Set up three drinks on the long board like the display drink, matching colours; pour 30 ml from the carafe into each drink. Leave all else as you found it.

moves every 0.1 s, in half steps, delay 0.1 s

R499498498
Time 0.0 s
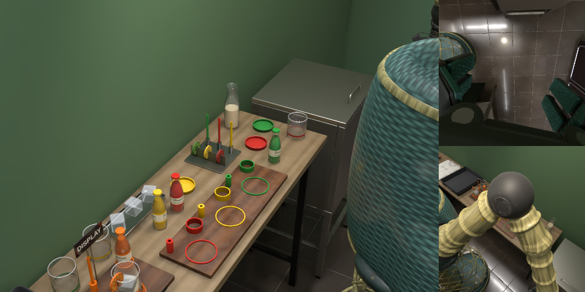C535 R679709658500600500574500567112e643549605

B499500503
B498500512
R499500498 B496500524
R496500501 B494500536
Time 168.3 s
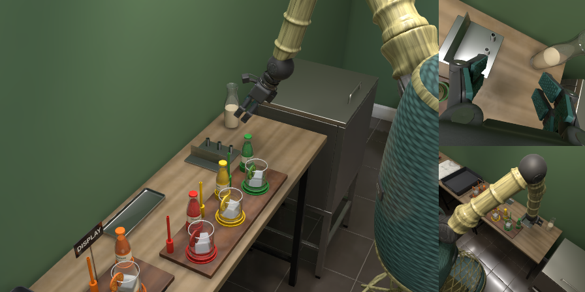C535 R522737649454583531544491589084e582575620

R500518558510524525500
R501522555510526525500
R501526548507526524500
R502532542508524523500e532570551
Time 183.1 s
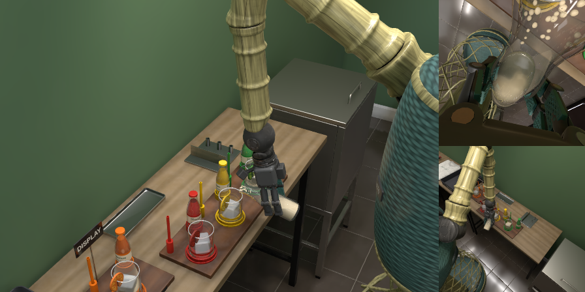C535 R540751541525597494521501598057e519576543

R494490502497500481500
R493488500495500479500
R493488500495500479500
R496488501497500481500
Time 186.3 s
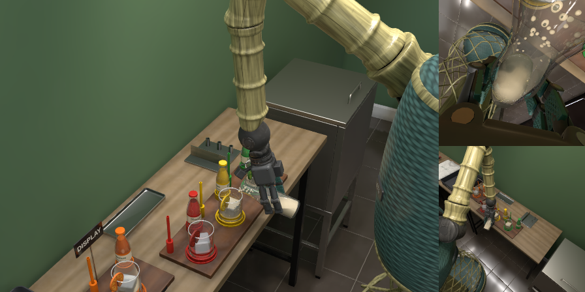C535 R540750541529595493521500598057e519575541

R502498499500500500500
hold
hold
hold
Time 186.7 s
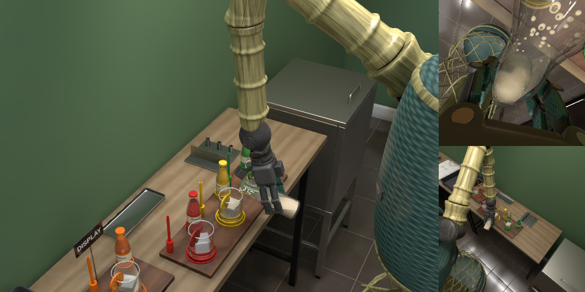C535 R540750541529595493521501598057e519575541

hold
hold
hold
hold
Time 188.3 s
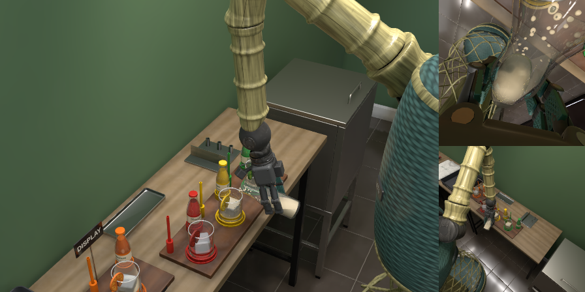C535 R540750541529595493521501598057e519575541

R469498451500494500500
R455498427502490499500
R445498412500490500500
R443498406500490500500
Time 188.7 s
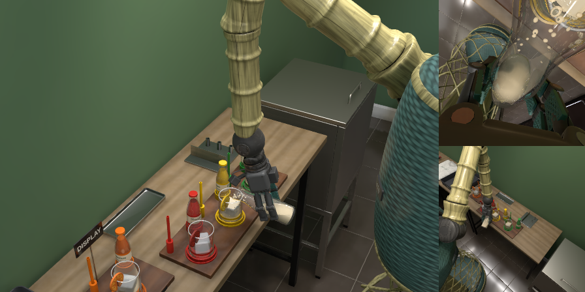C535 R533750529530595495516500599057e517575524

R444498410498490501500
R452498426498492501500
R465496444498494501500
R481496469
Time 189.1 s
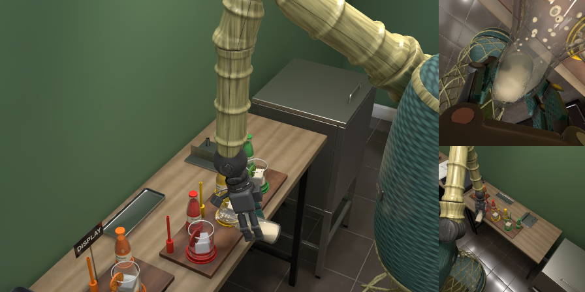C535 R522750512530595497509500600057e518576508

hold
hold
hold
hold
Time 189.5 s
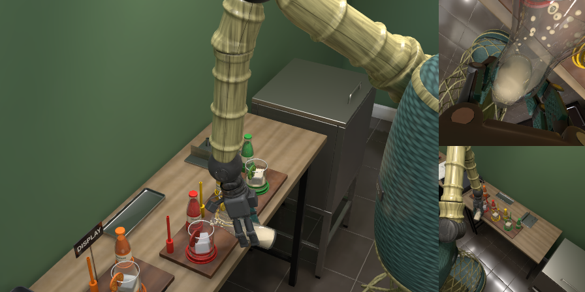C535 R521750509530595497509501600057e518576508

hold
R500498500
R498498501499498496500
R498496501498498489500
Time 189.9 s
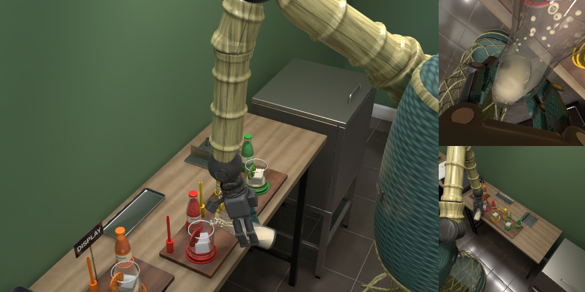C535 R521750509530595497508500600057e518576507

R496492501499500484500
R493488500499500481500
R493488500500500478500
R493490500499500477500e489520483
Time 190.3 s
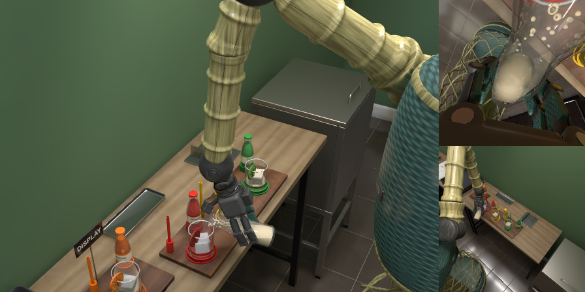C535 R519749510541591496508501600057e516578506

R493488500498500479500e490518490
R497484499499500481500
R500484500498500482500
R500484500499500484500
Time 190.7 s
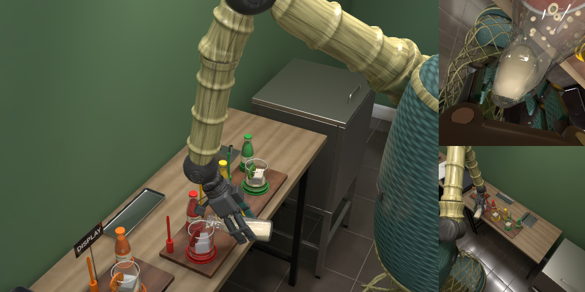C535 R518746510555583495508500600057e515581505

R498484501500500486500
R497486499498500487500
R497490499499500491500
R500494500499500496500
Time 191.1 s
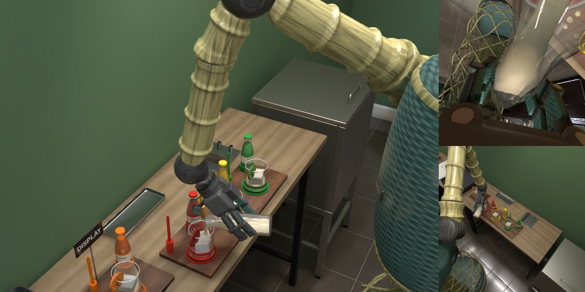C535 R518743510563577494508501600057e513583505

hold
hold
hold
hold
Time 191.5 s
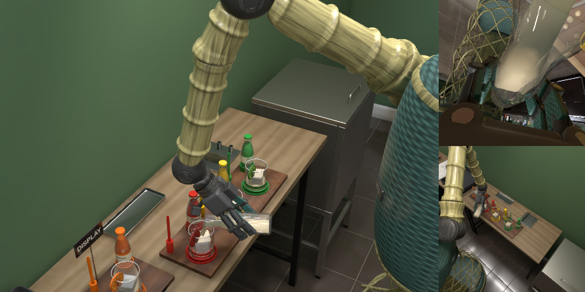C535 R518743510564576494508501600057e513583505

hold
hold
R500500500
R500502500501500504500
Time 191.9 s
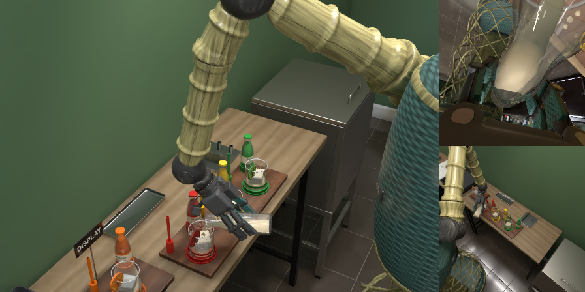C535 R518743510564576494508501600057e513583505

R502506499501500509500
R502512499502500513500
R504514499502500518500
R506514498501500523500
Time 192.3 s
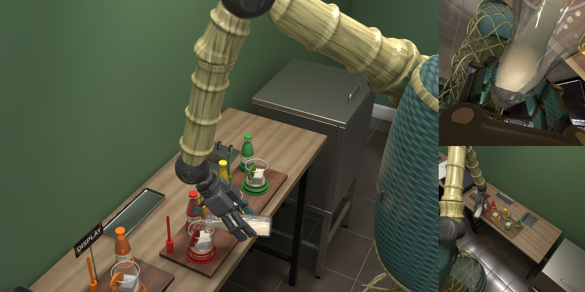C535 R518745510558581495508500600057e514582504

R506512498501500526500
R507510500501500526500
R507508500501500523500
R506506498503500519500
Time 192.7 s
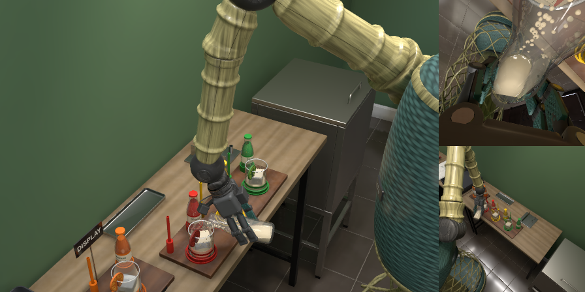C535 R520748510542591496508501600057e517577506

R506504498503500515500
R503502498501500509500
R502500499499500506500
hold
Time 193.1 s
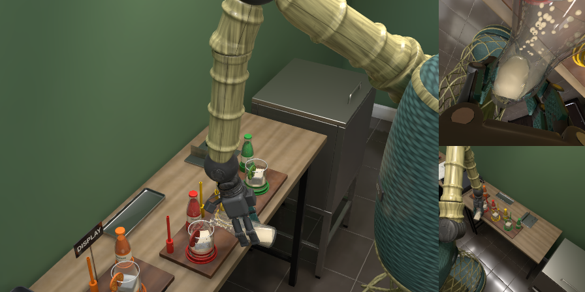C535 R521750509533594497508500600057e518576507

hold
hold
hold
hold
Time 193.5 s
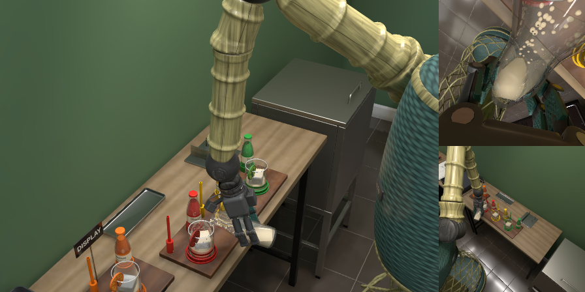C535 R521750509532595497508501600057e518576507

hold
hold
hold
hold
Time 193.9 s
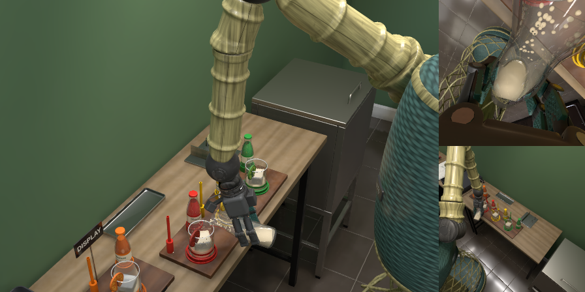C535 R521750510532595497508501600057e518576507

hold
hold
hold
hold
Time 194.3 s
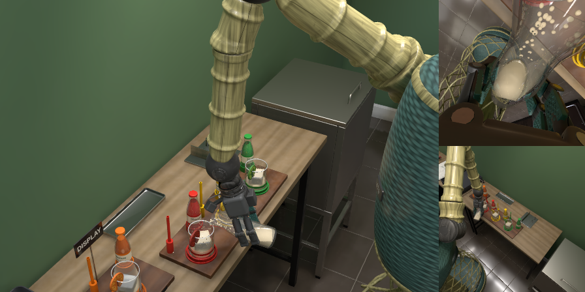C535 R521750510532595497508501600057e518576507

hold
R515498522500506500500
R529498546500512500500
R543498567500516500500
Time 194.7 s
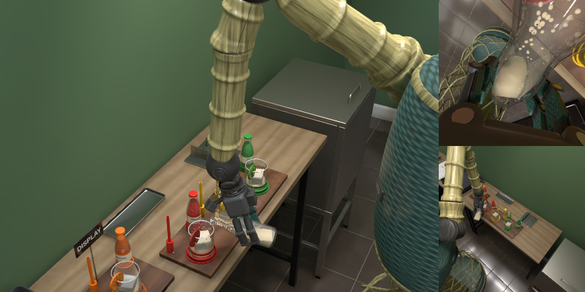C535 R523750512532595496511501599057e518575513

R551498582500520500500
R554498584500520500500
R554498584502520499500
R554498584502522499500
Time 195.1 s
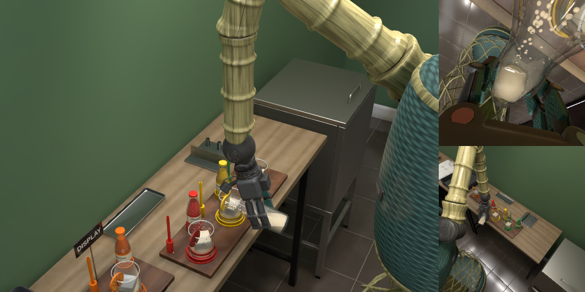C535 R533750530531595491525501597057e518575534

R556498586502522499500
R555498588502520499500
R554496587502520499500
R553496585502522499500
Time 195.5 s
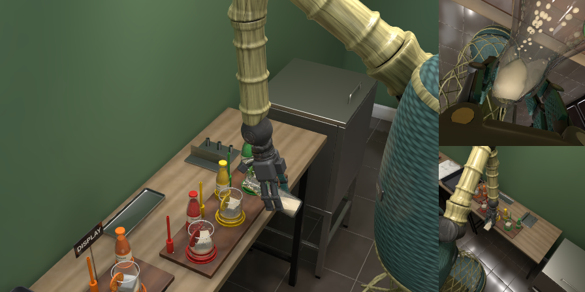C535 R545750548529595486540501591057e524575558

R551496579502520499500
R543498567502516499500
R533498552502512499500
R516498528502506499500
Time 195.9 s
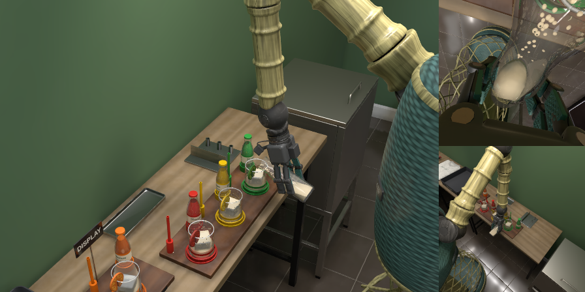C535 R555750564527595482553501585057e532575576

R503496508
hold
R499496498
hold
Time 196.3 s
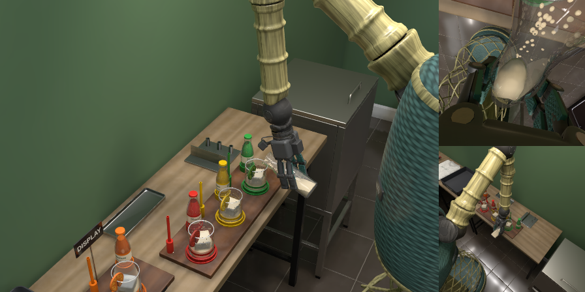C535 R557749567527595482554500584057e532575576

R498494501494502492500
R495490503489502483500e483506478
R492488503487500480500e478510474
R492488503487500480500e477514477
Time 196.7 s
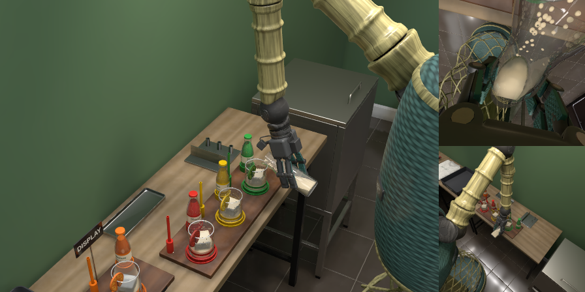C535 R556748567534591477555500583057e529576573

R495488503488500482500
R495486503489500483500
R497484502489500483500
R497484499490500485500
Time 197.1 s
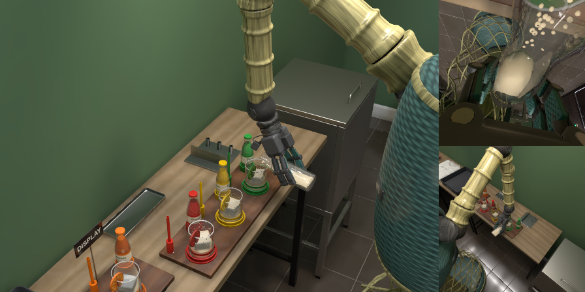C535 R555745568546583469555501583057e525579569

R499488498493500490500
R500492500
hold
hold
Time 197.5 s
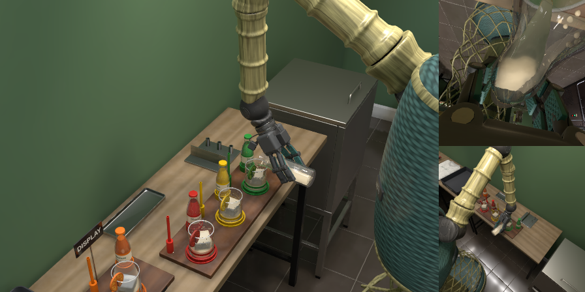C535 R555743568551579465555501583057e525579569

hold
hold
R502500499501500502500
R502504499503500505500
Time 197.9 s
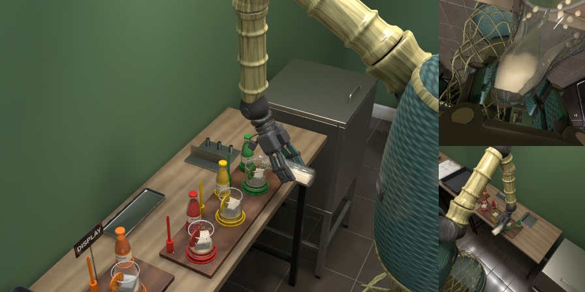C535 R554744568551579466555501583057e525579569

R502508499506500508500
R501512497509500513500
R502512496511500517500
R507512496513500520500
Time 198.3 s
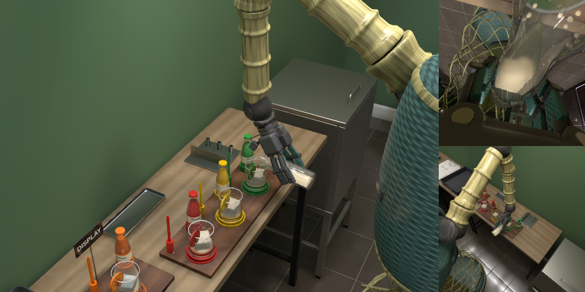C535 R555746568545584470555501583057e526578570

R508510494513500520500
R507506496512500518500
R504504495510500515500
R502504496509500513500
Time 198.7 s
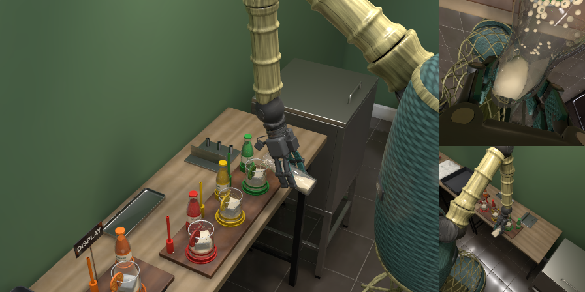C535 R556748567532592478555500584057e530575574

R503502498506500508500
R502500499503500505500
hold
hold
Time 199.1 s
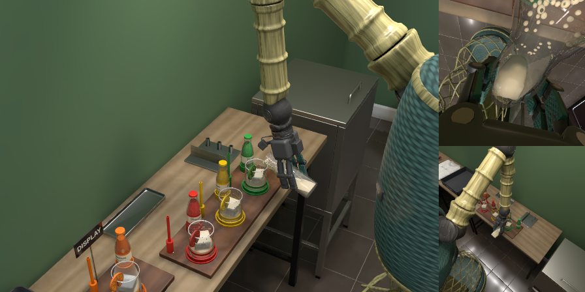C535 R557749567527595482555500584057e532575576

hold
hold
hold
hold
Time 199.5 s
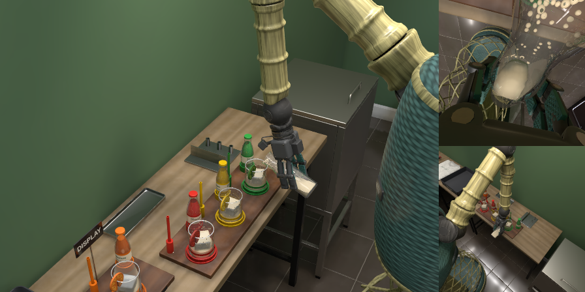C535 R557749567527595482555500584057e532575576

hold
hold
hold
hold
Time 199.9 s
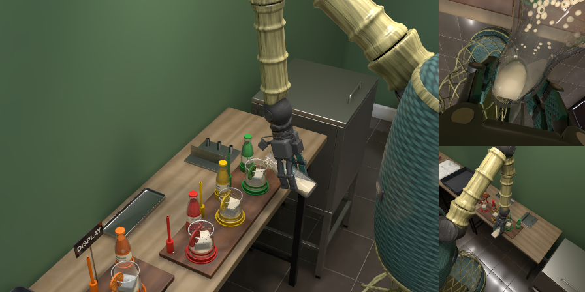C535 R557749567527595482555500584057e532575576

R502472499
R500444500
R495420511
R491414526501500502500
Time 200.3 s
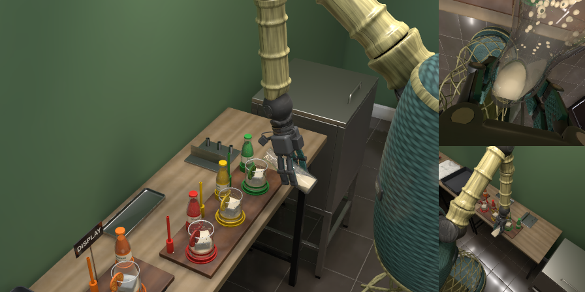C535 R556742567527595482555501584057e538564570

R480430550510502510500
R470454573515504519500
R465480587517504522500
R464496592520504523500
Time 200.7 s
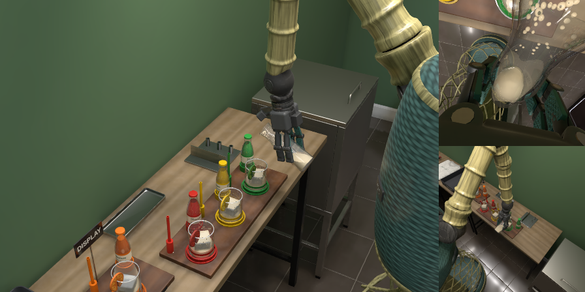C535 R551729580517598488557500582057e551553570

R462504593520504523500
R459508593520504523500
R462508593520504523500
R463506595520504523500
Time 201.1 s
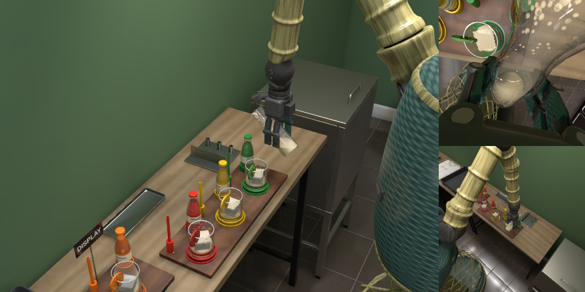C535 R543730600500600502559498581057e558555581

R462506593519504521500
R462506593519504521500
R462506593518504524500
R462506593518504524500
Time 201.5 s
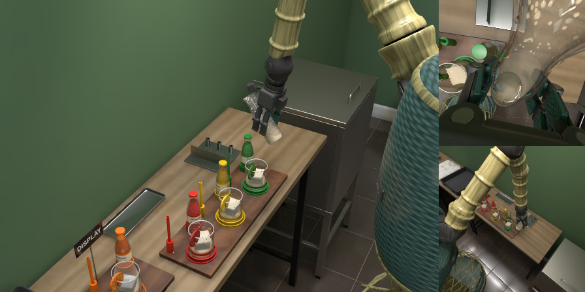C535 R535732620485598515562497578057e566559595

R462506593520504523500
R462506593520504523500
R461506592520504523500e549544573
R462506593518506524500e552548573
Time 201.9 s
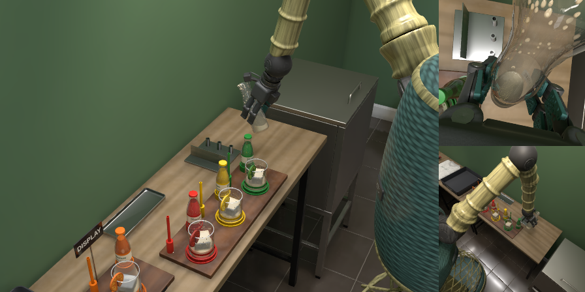C535 R526733641469591529564497576057e575567610

R465506594518506524500
R463506595518504524500
R462506593520504523500
R464510590520504523500
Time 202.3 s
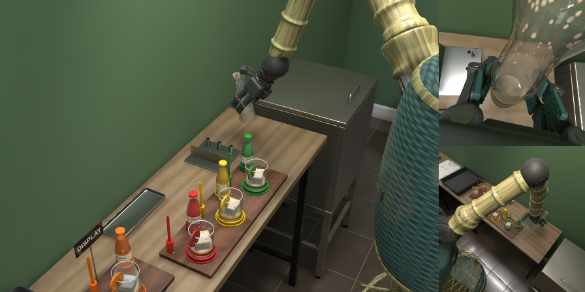C535 R518735662456580541567499574057e584578624

R465526584521504524500
R469544576518504524500e544608576
R480568557513504515500
R487580535
